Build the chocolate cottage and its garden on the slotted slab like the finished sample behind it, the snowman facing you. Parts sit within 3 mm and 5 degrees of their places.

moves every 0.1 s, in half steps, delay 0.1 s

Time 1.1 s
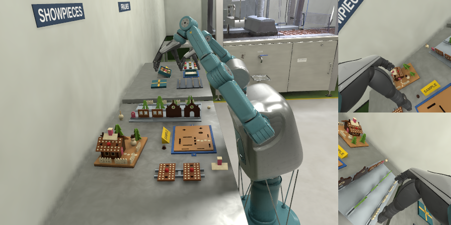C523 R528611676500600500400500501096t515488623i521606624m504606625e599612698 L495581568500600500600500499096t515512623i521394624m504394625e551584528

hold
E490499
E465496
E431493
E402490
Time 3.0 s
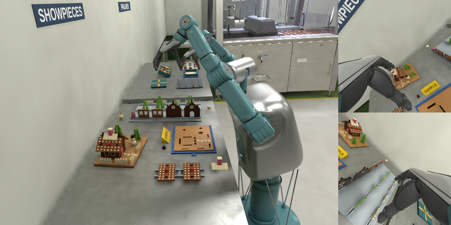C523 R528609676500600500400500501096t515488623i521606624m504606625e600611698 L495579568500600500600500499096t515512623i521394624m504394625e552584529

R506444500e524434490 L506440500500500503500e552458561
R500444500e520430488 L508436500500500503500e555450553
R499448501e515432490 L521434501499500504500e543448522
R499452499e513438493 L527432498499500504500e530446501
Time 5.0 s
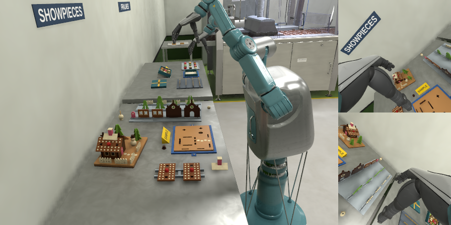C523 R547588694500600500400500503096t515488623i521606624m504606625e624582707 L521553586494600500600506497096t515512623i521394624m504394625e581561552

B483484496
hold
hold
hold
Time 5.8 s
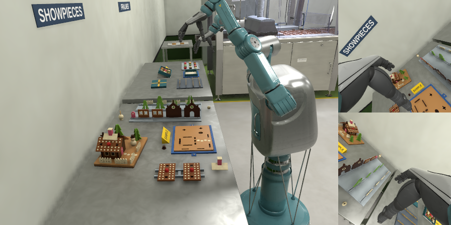C523 R554588700500600500400500504096t515488623i521606624m504606625e634582715 L527553592494600500600506496096t515512623i521394624m504394625e589561560

hold
hold
E505500
E526503
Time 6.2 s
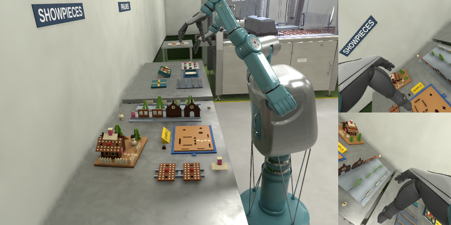C523 R554588700500600500400500504096t515488623i521606624m504606625e634582715 L527553592494600500600506496096t515512623i521394624m504394625e589561561

E557507
E589512
E610515
E614515
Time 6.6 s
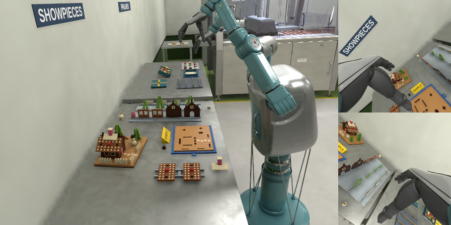C523 R554588700500600500400500504096t515488623i521606624m504606625e634582715 L527553592494600500600506496096t515512623i521394624m504394625e589561561

E599513
E568509
hold
hold
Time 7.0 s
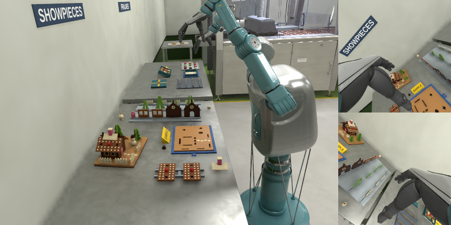C523 R554588700500600500400500504096t515488623i521606624m504606625e634582715 L527553592494600500600506496096t515512623i521394624m504394625e589561561

hold
hold
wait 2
R498502500t500501500i500499500m500499500
R496504501500502500500t500506501i500494501m500493500
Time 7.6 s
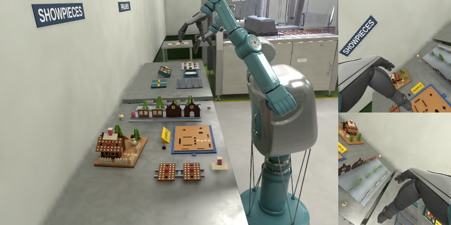C523 R554588700500600500400500504096t515488623i521606624m504606625e634582715 L527553592494600500600506496096t515512623i521394624m504394625e589561561

R492512499500508500500t500511501i500489501m500488500
R484524499500516500500t500515501i500486501m500488500
R473538498500524500500t500513500i500488500m500488500
R465550499500530500500t500512500i500489500m500488500
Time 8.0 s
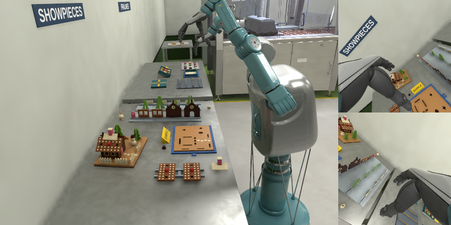C523 R551592700500600500401500512076t515501625i521592626m504594625e634583715 L527553592494600500600506496096t515512623i521394624m504394625e589561560

R459558498500536500500t500513500i500489500m500488500
R457564499500540500500t500513500i500488500m500488500
R455566499500540502500t500511500i500488500m500488500
R455564499500540502500t500510500i500488500m500488500
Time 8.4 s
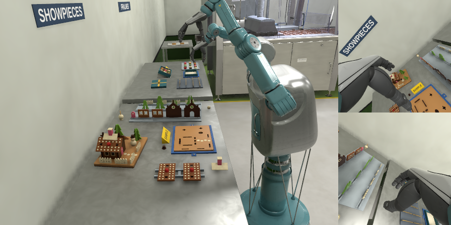C523 R543604700501600500407501538047t515516624i521578626m504579625e631580714 L527553592494600500600506496096t515512623i521394624m504394625e589561560

R455564497500540500500t500509500i500487500m500488500
R455564497500540500500t500509500i500491500m500488500
R455566499500540502500t500509500i500494500m500495500
R455566499500540502500t500504500i500496500m500495500
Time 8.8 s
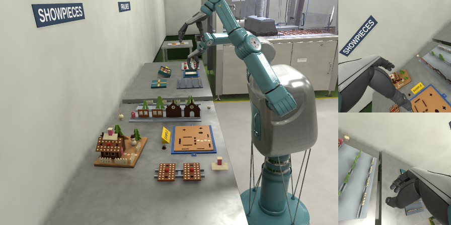C523 R534618699501600500422501562022t515527625i521564626m504564626e624574709 L527553592494600500600506496096t515512623i521394624m504394625e589561560

R455564499500540502500t500504500m500498500e433486472
R455564497500540502500t500503499i500496499m500497499e424504482
R455564497498540502500t500502500i500500499m500499500e421520488
R455566499498540500500i500501500e419530488
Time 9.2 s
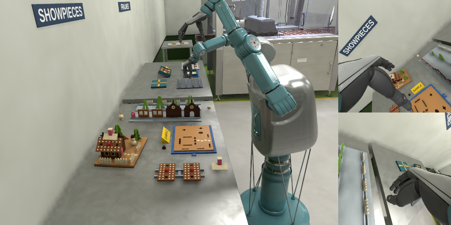C523 R524631699500600501443500582013t515532624i521560625m504561625e609571704 L527553592494600500600506496096t515512623i521394624m504394625e588561560

R455564499500540500500e419538486 Le505500505
R457564499500540500500e419544486
R457564499500540502500e423550484
R455566499500538502500e424554480
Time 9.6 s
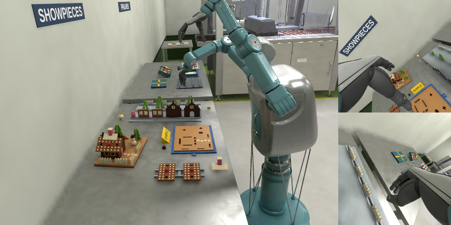C523 R515645699501600500469500595014t515532625i521562626m504561626e592579701 L527553592494600500600506496096t515512623i521394624m504394625e589561561

R455566499500538500500e425560475
R457564499500538500500e431564470
R463562498500536500500e438556467
R467556499500530502500
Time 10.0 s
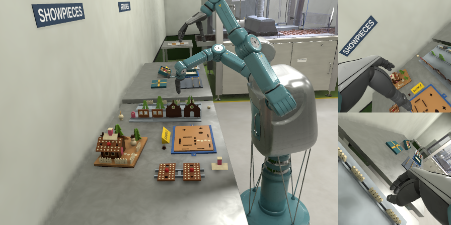C523 R506658699501600500496500600014t515532625i521562626m504561626e577591696 L527553592494600500600506496096t515512623i521394624m504394625e589561561

R476542500500520502500
R486528500500512500500
R494516499500506500500
hold
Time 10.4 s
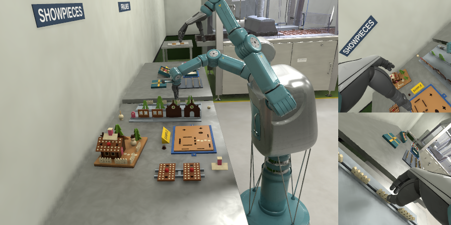C523 R502666699501600500510500599014t515532625i521562626m504561626e568598690 L527553592494600500600506496096t515512623i521394624m504394625e589561560

hold
hold
R500502500
R500504500
R500514500
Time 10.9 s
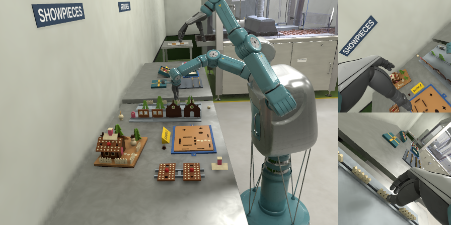C523 R502667698500600500510500599014t515532625i521562626m504561626e568599690 L527553592494600500600506496096t515512623i521394624m504394625e589561560

R500522500
R500530500e494520503
R500530500e497520505
R500520500e496514503
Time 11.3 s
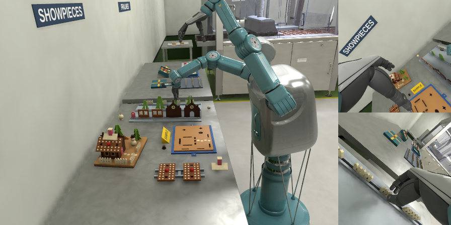C523 R502672698500600500510500599014t515532625i521562626m504561626e567601690 L527553592494600500600506496096t515512623i521394624m504394625e589561560

R500508500
R500502500
hold
Rt500506500i500494500m500494500
hold
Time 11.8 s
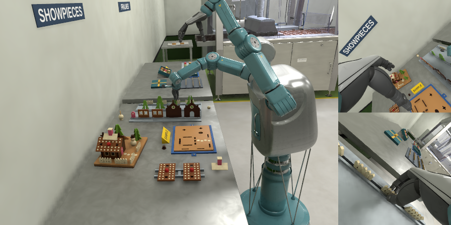C523 R502674698500600500510500599013t515532625i521562626m504561626e567603690 L527553592494600500600506496096t515512623i521394624m504394625e589561560

Rt500506500i500494500m500494500
Rt500505500i500494500m500494500
Rt500502499m500499499
Rt500506498i500497498m500498498
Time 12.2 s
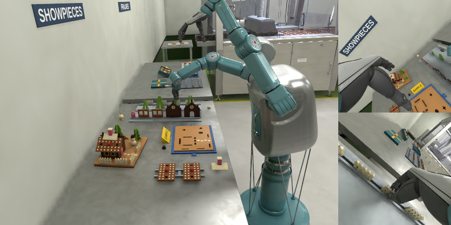C523 R502674698500600500510500599002t515537625i521555627m504555626e567603690 L527553592494600500600506496096t515512623i521394624m504394625e589561560

Rt501510496i499495497m500498498
Rt501513496i499495497m500496498
Rt501511496i499494497
R500496500i500493497
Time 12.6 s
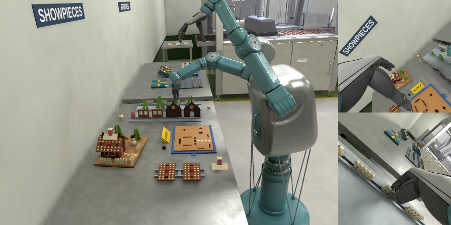C523 R502674698500600500510500599001t515539624i521555625m504555625e567603690 L527553592494600500600506496096t515512623i521394624m504394625e589561560

R500490500
R500482500
R500478500
R500476500
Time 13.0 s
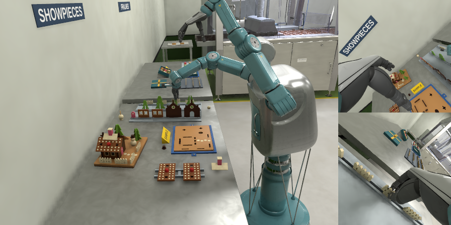C523 R502671698500600500510500599001t515538624i521555625m504555625e567602690 L527553592494600500600506496096t515512623i521394624m504394625e589561560

R500480500502500500500
R500486500
hold
hold
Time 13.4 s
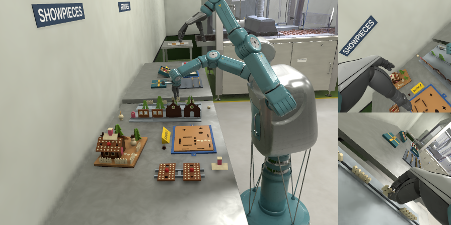C523 R502668698500600501510499599001t515538624i521555625m504555625e568600690 L527553592494600500600506496096t515512623i521394624m504394625e589561560

hold
R500498500
R500494500
R500478500
R500462500
R500440500
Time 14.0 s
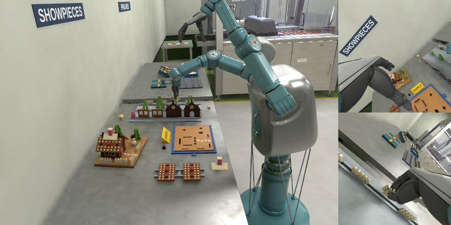C523 R502666698500600501510499599001t515538624i521555625m504555625e568599690 L527553592494600500600506496096t515512623i521394624m504394625e589561560

R500422500
R500408500e512472498
R500404500e508480499
R500408500e506488499
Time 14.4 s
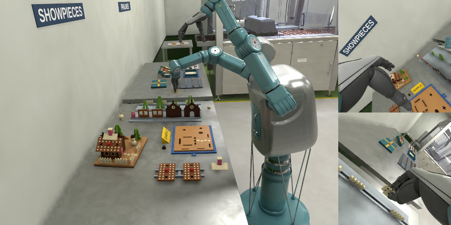C523 R502648698500600500510500599001t515538624i521555625m504555625e571593690 L527553592494600500600506496096t515512623i521394624m504394625e589561560

R500414500e499494496
R500432500e497502496 Le500500498
R500452500e495508497
R500474500e496508499
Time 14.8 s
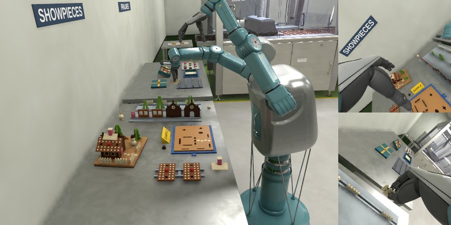C523 R502633698500600500510500599001t515538624i521555625m504555625e570592689 L527553592494600500600506496096t515512623i521394624m504394625e589561561

R500490500
hold
hold
R498500500
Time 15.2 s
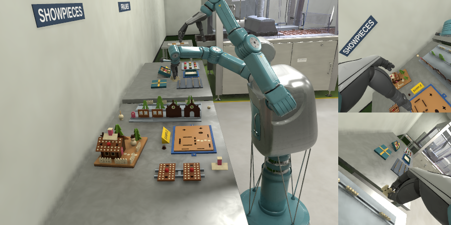C523 R502630698500600500510500599001t515538624i521555625m504555625e570593689 L527553592494600500600506496096t515512623i521394624m504394625e589561560

hold
hold
R502500500
R504500497500498500500
R508500497500492500500e514488514
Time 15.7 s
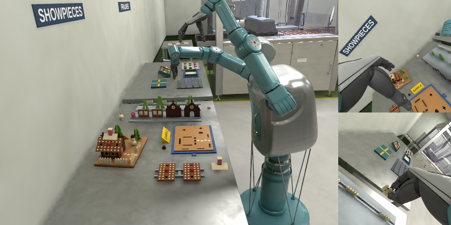C523 R502630698500600501510499599001t515538624i521555625m504555625e570593689 L527553592494600500600506496096t515512623i521394624m504394625e589561560

R513500494500484500500e524484523 Le502500502
R523500492500476500500
R531502489500470500500
R534502486498466500500
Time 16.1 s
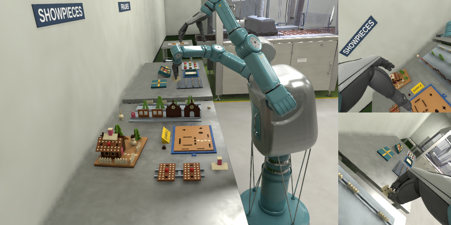C523 R505630697500600501500499600001t515538624i521555625m504555625e574591693 L527553592494600500600506496096t515512623i521394624m504394625e589561561

R536502486498462500500
R538502486500462500500
R538502484500462500500
R536502484500462498500
